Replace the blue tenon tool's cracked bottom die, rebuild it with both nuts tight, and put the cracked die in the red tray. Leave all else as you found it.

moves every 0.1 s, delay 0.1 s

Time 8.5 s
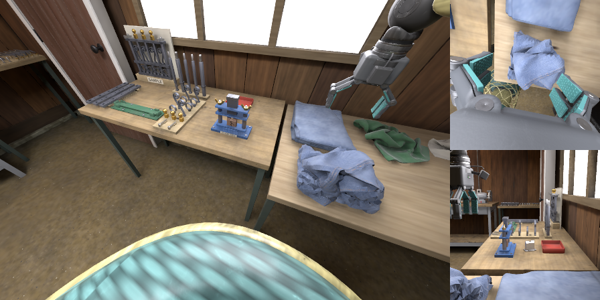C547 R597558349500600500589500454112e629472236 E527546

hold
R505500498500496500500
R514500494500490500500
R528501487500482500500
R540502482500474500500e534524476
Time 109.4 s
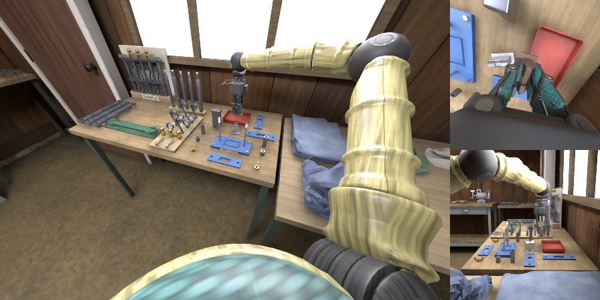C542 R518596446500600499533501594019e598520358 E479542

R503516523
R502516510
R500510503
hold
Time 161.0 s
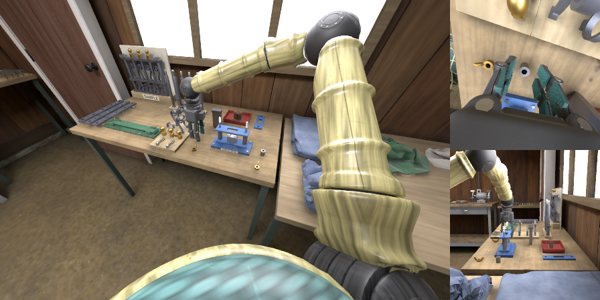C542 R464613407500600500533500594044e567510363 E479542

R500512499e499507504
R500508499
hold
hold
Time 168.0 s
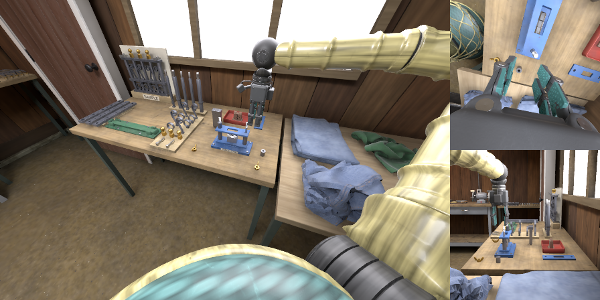C542 R535578383499600501533499594044e640516324 E479542

R525538489e526547495
R513549495e514533500
R503549498e505520504
R499544499e500513506
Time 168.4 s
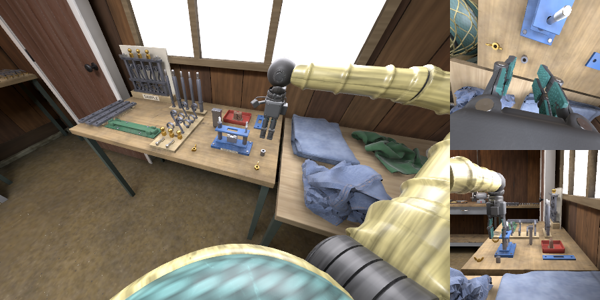C542 R546593378499600501533500594044e652535320 E479542

R499537499e500510505
R500525499
R500513499
R499505499
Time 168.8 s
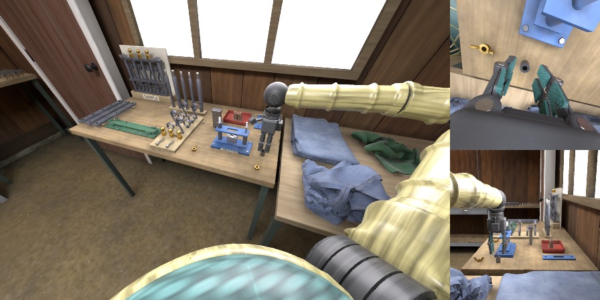C542 R546609378500600500533500594044e652539322 E479542

hold
R500500500
hold
R500501500
R499508500
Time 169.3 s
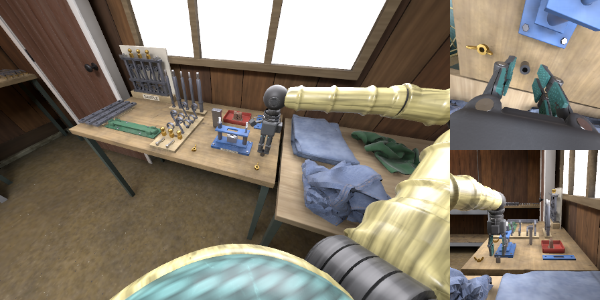C542 R546610378500600500533500594044e653540323 E479542

R499516500
R499518500
R500516500
R500512500
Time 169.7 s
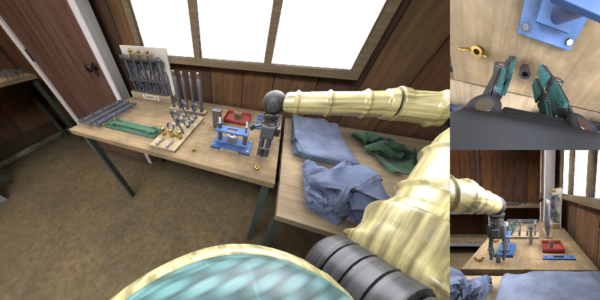C542 R546616378500600500533500594044e652541324 E479542

R499508500
R499503500
hold
R500499499500500500464
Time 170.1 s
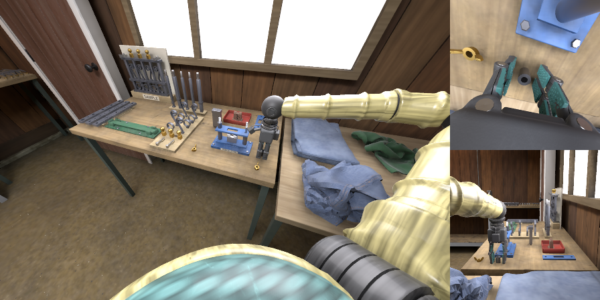C542 R546620378500600500533500594044e652541324 E479542

hold
hold
hold
hold
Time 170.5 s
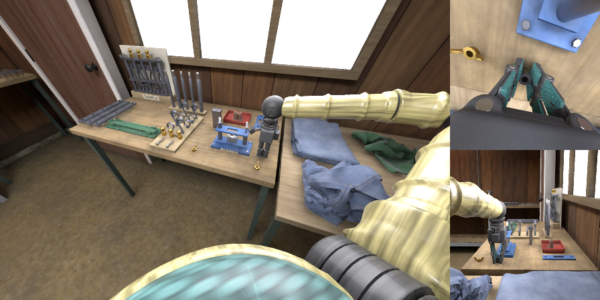C542 R546620378500600500533500594017e652541324 E479542

hold
R500496500
R500485500
R499471500e501495496
R499456499e500491495
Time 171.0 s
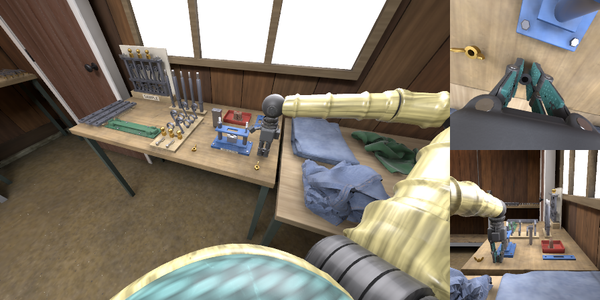C542 R546617378500600500533500594016e652541323 E479542

R498447500e498486495
R496444501e494480497
R491445504e489474500
R480451510e479464508
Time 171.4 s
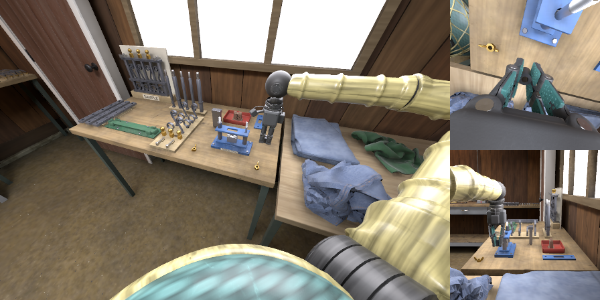C542 R546596378500600501533500594016e652535321 E479542

R469460516e467458516
R461470521e461458520
R461480521e461466520
R470493517e471480516
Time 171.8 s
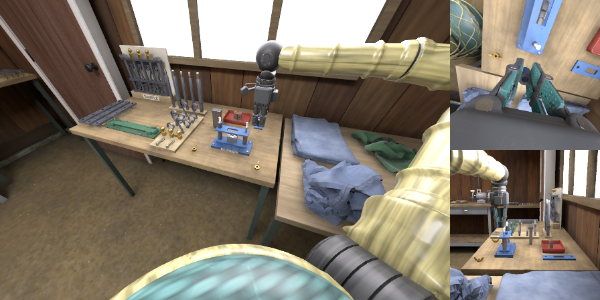C542 R534579385500600500533500594016e640519327 E479542

R482504510e483493511
R493508504
R498508501
hold
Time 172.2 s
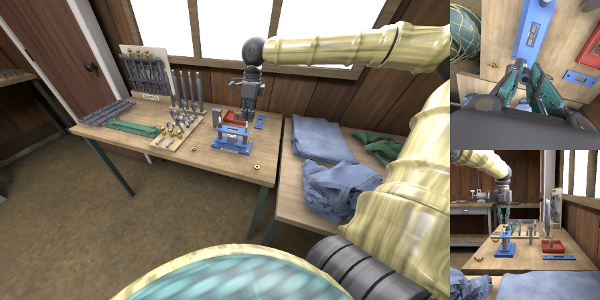C542 R525578390500600500533500594016e630513332 E479542

hold
hold
hold
R500500500
R499501500
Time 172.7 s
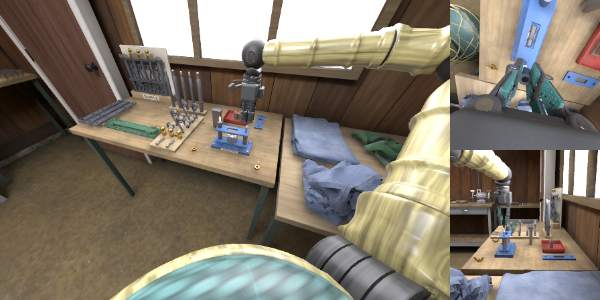C542 R525579390500600500533500594016e631513332 E479542

R499505500
R499509500
R500517499
R500525500
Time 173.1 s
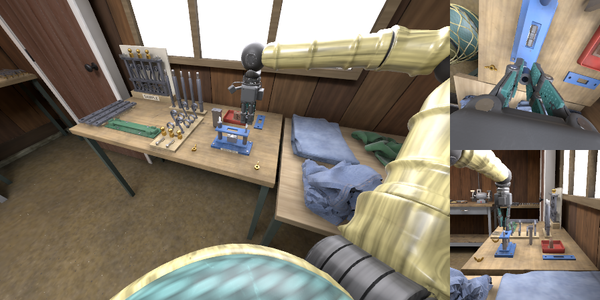C542 R525582390500600500533500594016e630513333 E479542

R500526500e501510506
R499522500e501509506
R499516500
R499510500
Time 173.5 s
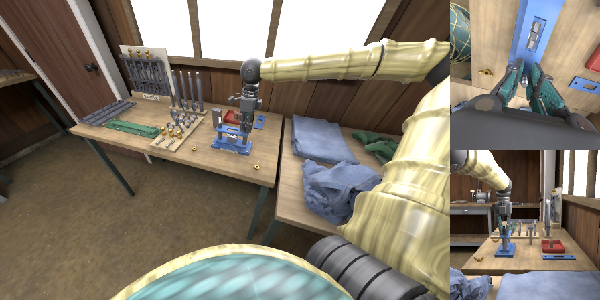C542 R525593390500600500533500594016e631517335 E479542

R499504500
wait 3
R499500500
hold
hold
R499500500500500500521
hold
